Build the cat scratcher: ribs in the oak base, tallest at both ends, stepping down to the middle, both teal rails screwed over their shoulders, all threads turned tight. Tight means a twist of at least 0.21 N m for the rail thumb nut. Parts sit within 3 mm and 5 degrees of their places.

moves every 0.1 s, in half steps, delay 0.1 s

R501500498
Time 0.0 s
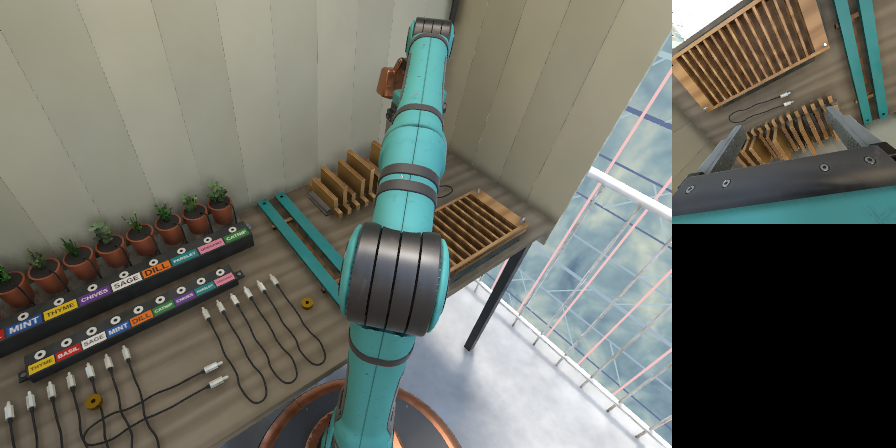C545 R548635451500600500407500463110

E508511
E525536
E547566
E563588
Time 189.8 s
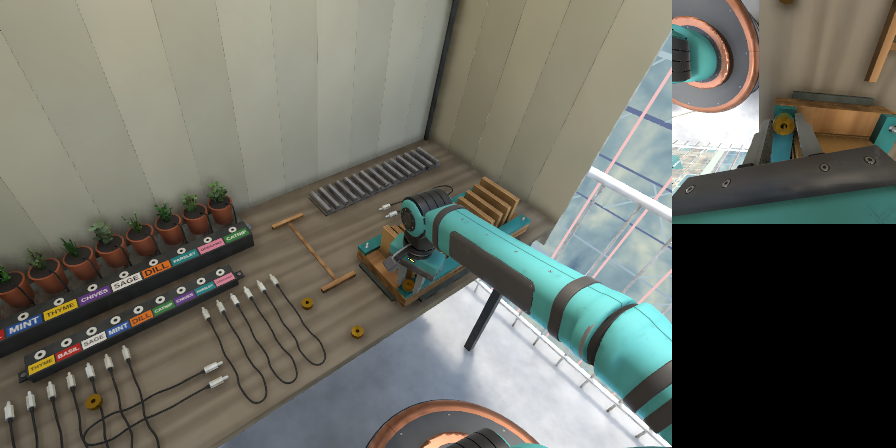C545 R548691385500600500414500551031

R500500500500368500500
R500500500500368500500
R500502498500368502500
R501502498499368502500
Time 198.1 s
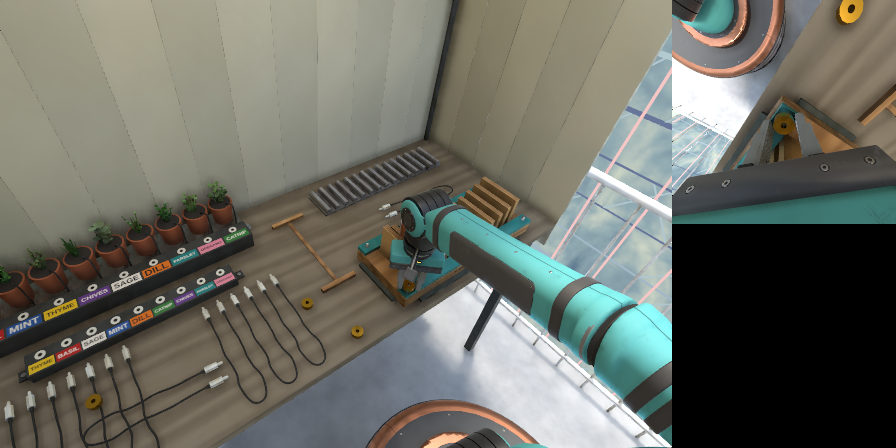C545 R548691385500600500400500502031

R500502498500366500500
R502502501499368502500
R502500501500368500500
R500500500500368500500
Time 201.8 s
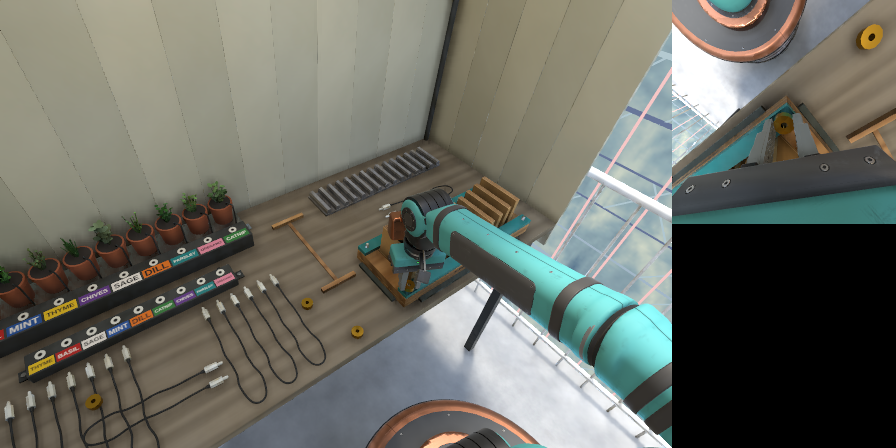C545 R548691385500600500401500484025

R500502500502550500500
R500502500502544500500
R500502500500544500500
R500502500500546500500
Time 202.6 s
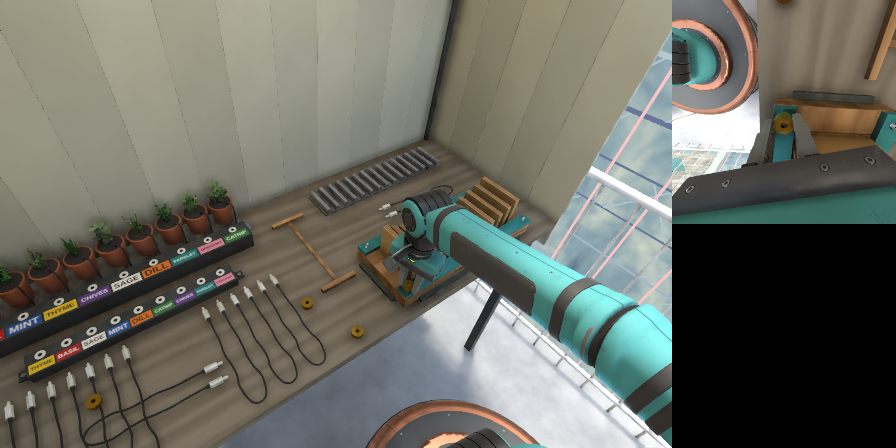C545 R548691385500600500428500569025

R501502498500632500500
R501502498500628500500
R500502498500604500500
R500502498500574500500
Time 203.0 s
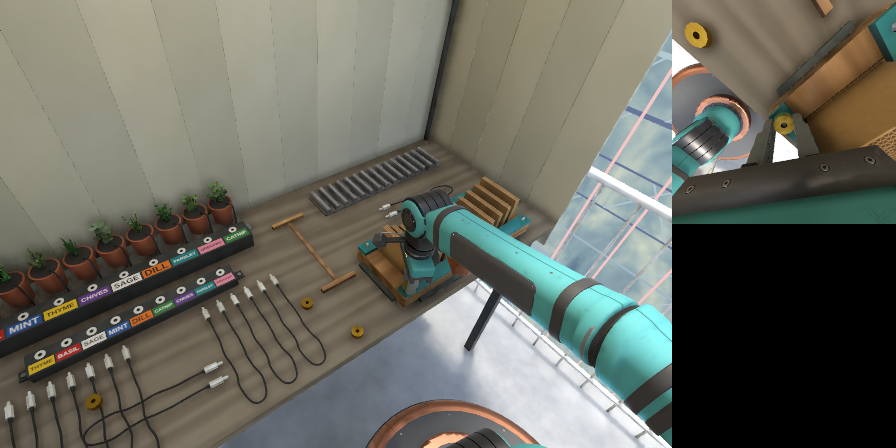C545 R548691385500600500501500600025

R502502500500552500500
R502502499500544500500
R502502499500544500500
R502502499500544500500
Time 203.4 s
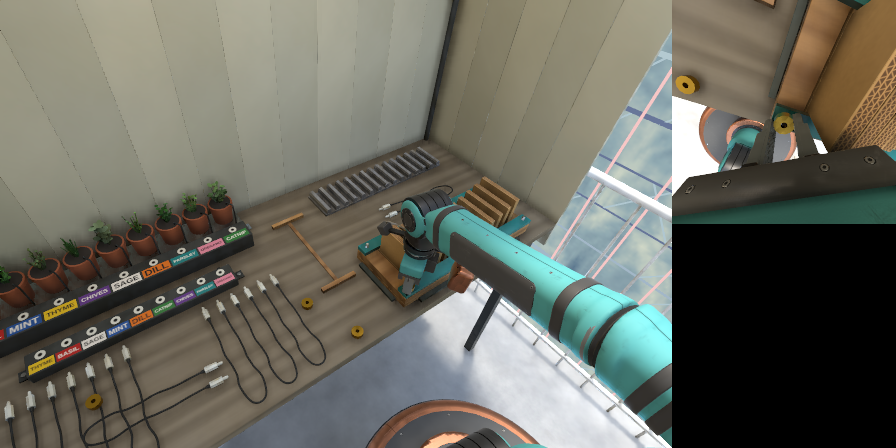C545 R548691385500600500541500591025

R502502499500554500500
R502502499500566500500
R502502499500556500500
hold
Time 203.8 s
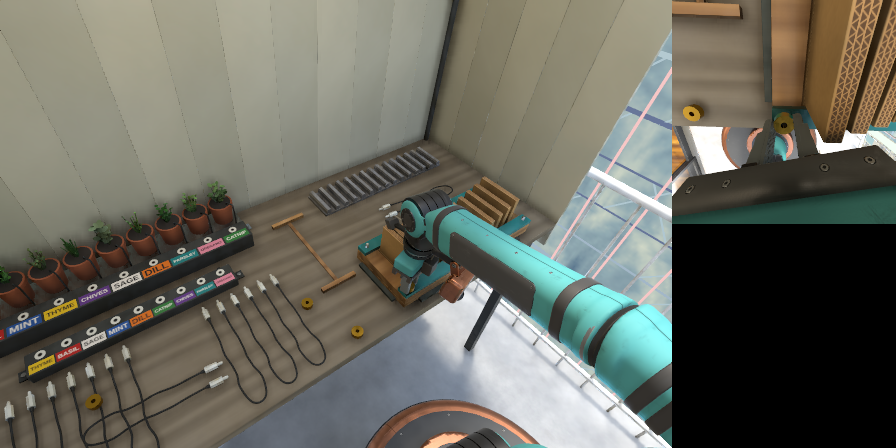C545 R548691385500600500569500573025

hold
hold
R501502498500474500510
R501502498500446500506
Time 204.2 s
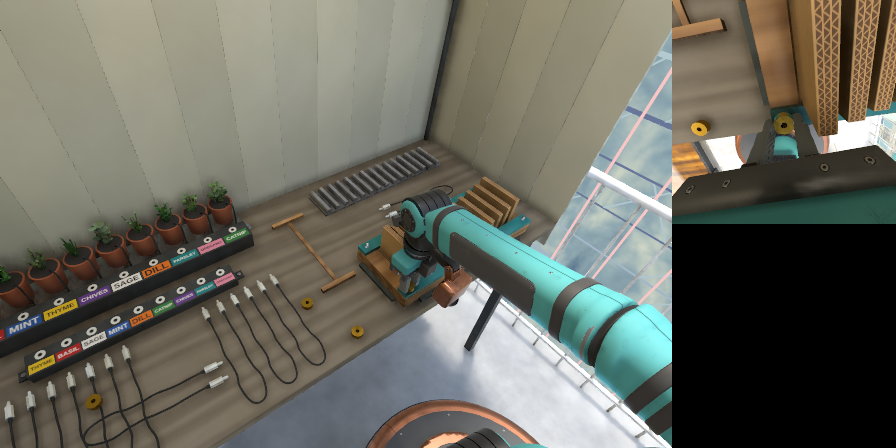C545 R548691385500600500578499563025

R501502498500408500500
R500500500500386500500
R499500498500372500500
R499500498500368500500
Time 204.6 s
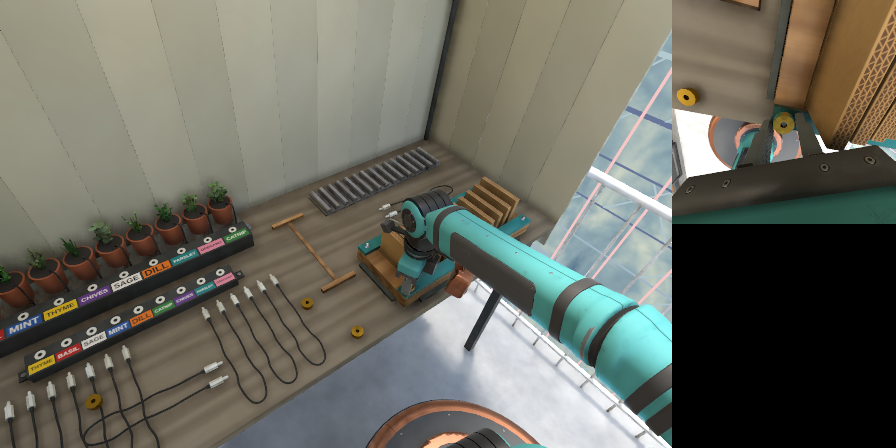C545 R548691385500600500541500591031

R500500498500366500500
R500500500500368500500
R500502500500368500500
R501502498500368500500
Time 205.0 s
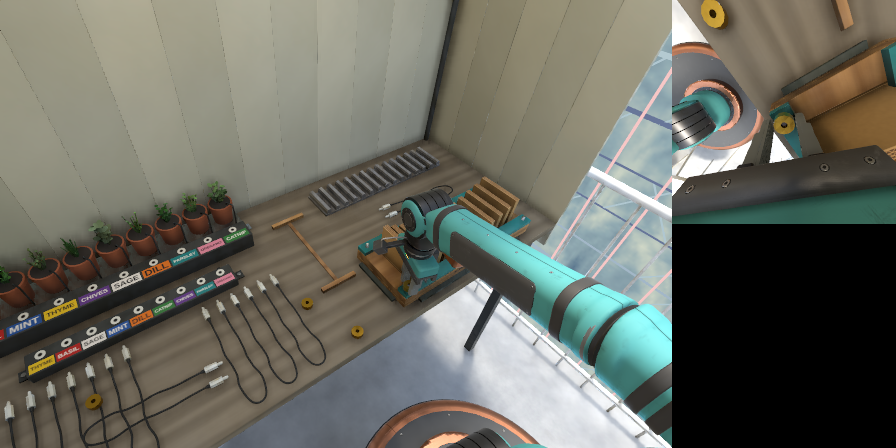C545 R548691385500600500460500592031

R501502498500368500500
R501500499501368499500
R500500500502368499500
R500500500501366502500
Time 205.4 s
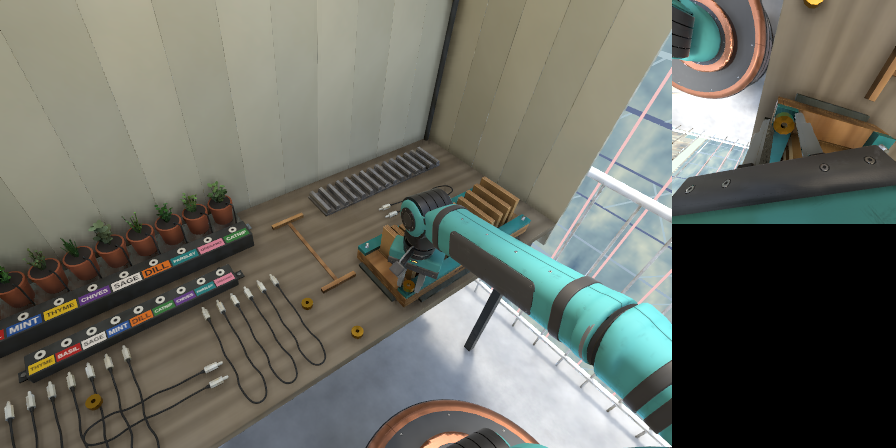C545 R548691385500600500409500542031

R500502500500368502500
R502502498500368500500
R501500498500368500500
R501500498500368500500
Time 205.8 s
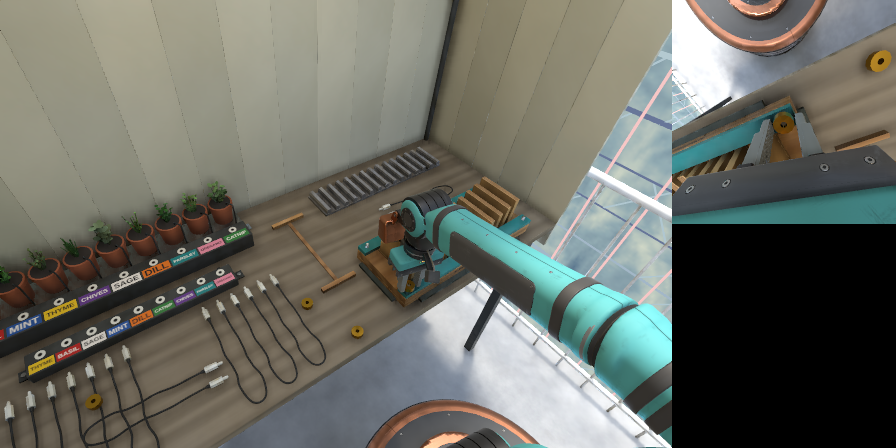C545 R548691385500600500412500452031

R500500500500368500500
R500502500500368500500
R500502500500366500500
R500502500498368500500
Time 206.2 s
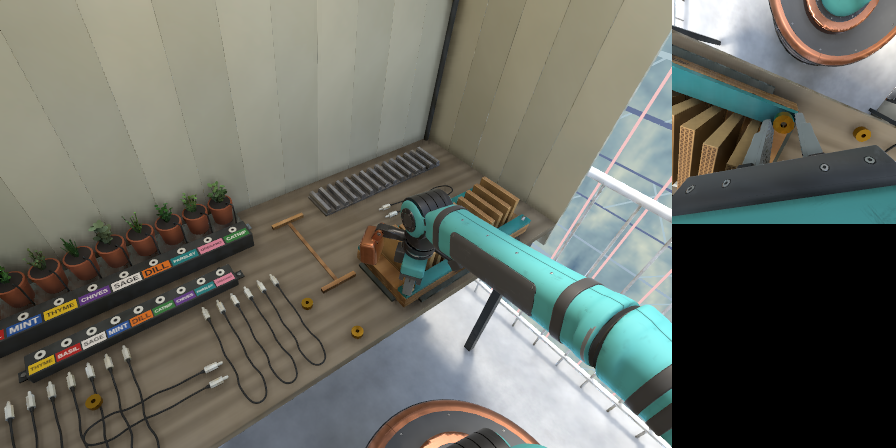C545 R548691385500600501477501403031

R502500498500368500500
R500500498500368500500
R501500498500368500500
R500502500498370499500
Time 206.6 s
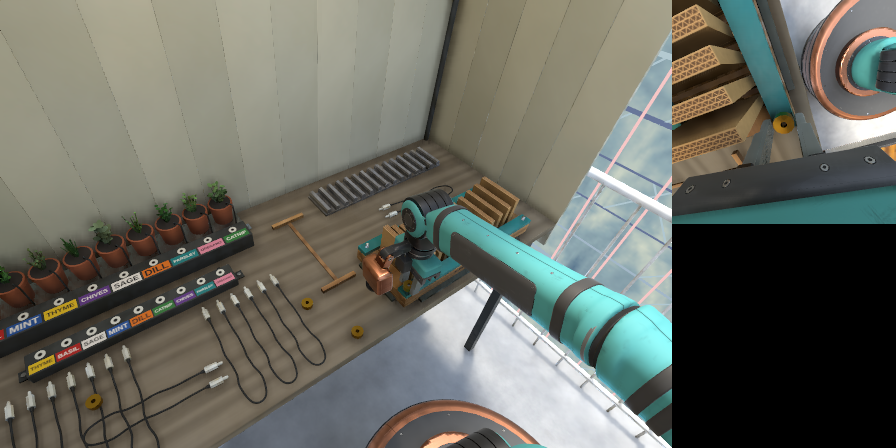C545 R548691385500600501556501417031

R500502500499384499500
R500502500500404500500
R500500500500440500500
hold
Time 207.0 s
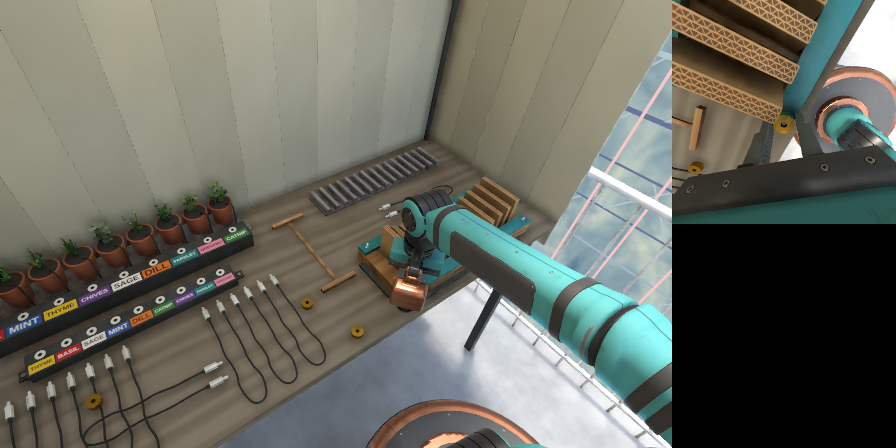C545 R548691385500600500597500477031

hold
hold
R500502498500524500469
R500502498500552500500
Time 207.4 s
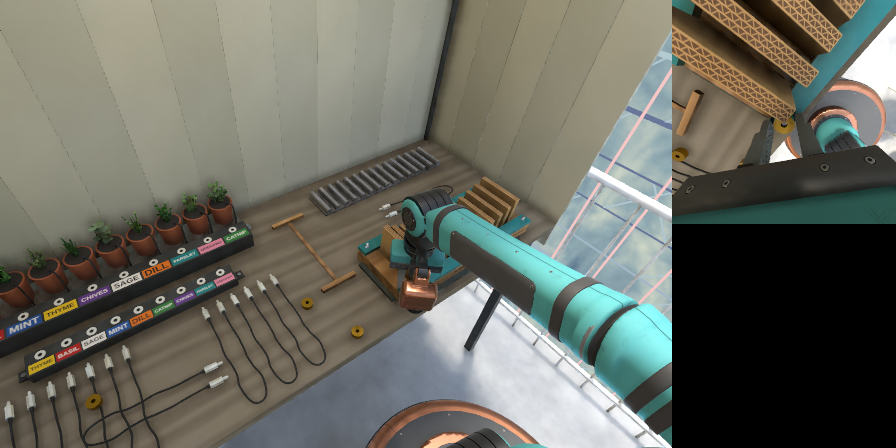C545 R548691385500600500599500489031

R502502498500586500500
R501502498500606500500
R501502497500618500500
R502502499500622500500
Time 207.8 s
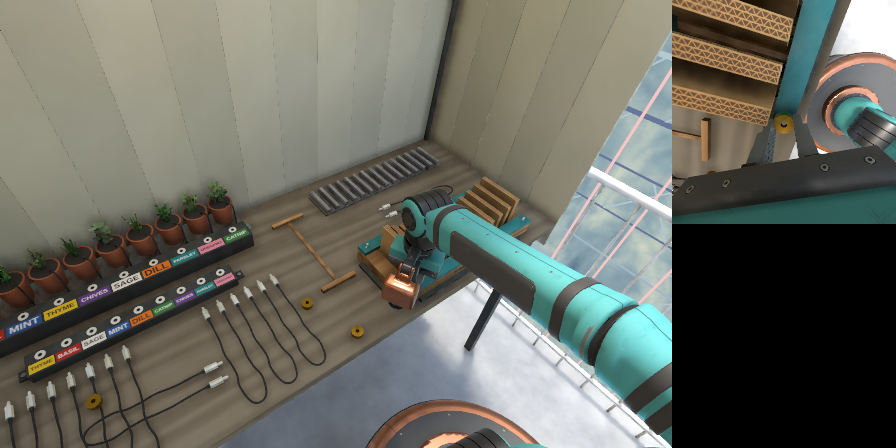C545 R548691385500600500585500447025

R501502499500624500500
R501502498500624500500
R501502498500624500500
R500502498500622500500
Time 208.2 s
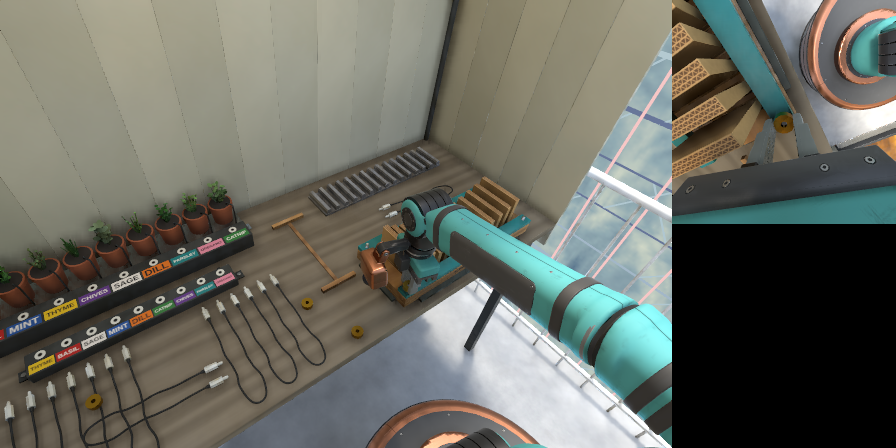C545 R548691385500600500525500403025

R500502498500622500500
R500502498500622500500
R501502497500624500500
R501502497500624500500
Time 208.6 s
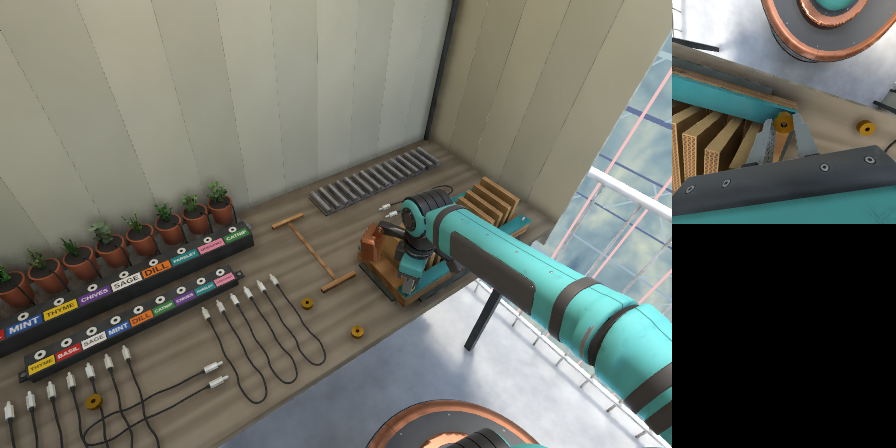C545 R548691385500600500450500413025

R502502499500622500500
R501502498500622500500
R501502498500622500500
R501502498500624500500
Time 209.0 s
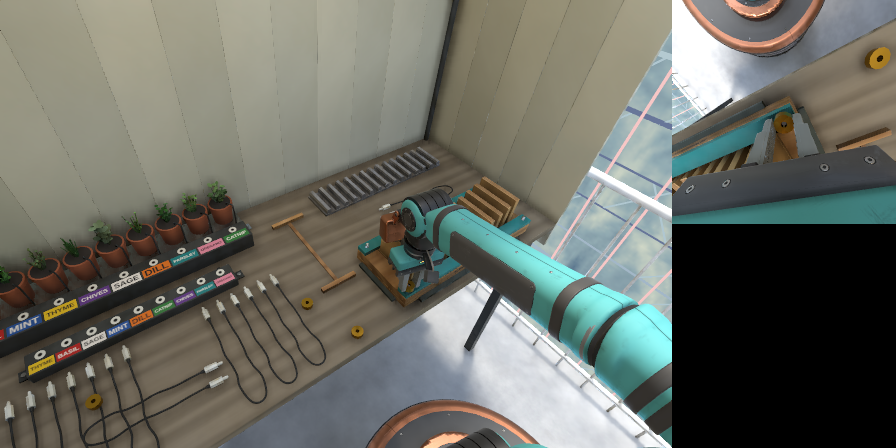C545 R548691385500600500404500473025

R500502498500624500500
R500502498500620500500
R501502497500606500500
R501502497500590500500
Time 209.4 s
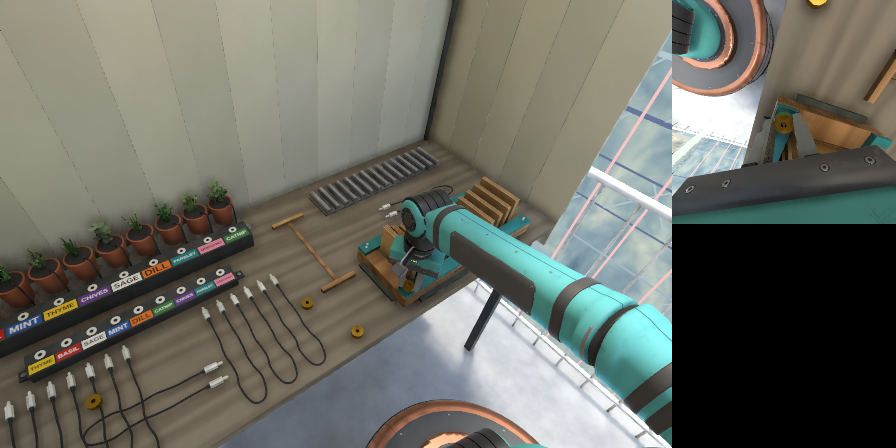C545 R548691385500600500412500548025

R502502499500570500500
R501502499500556500500
R501502498500548500500
R501502498500544500500
